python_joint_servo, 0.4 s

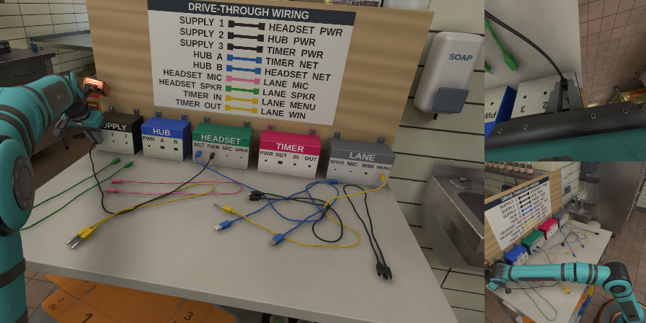R joints -10 21 76 -15 57 31, 966 111 55, 47 -13 -87, 27 96 0, 12. Base. Camera -27 -227 490, 88 -14 -46, -12 -99 6
arm.servo_j([-0.174, 0.374, 1.321, -0.260, 0.986, 0.544])
arm.gripper.move(0.012)
base.move(0.000, 0.000, 0.000)

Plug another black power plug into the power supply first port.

arm.servo_j([-0.171, 0.387, 1.303, -0.259, 0.989, 0.539])
arm.gripper.move(0.000)
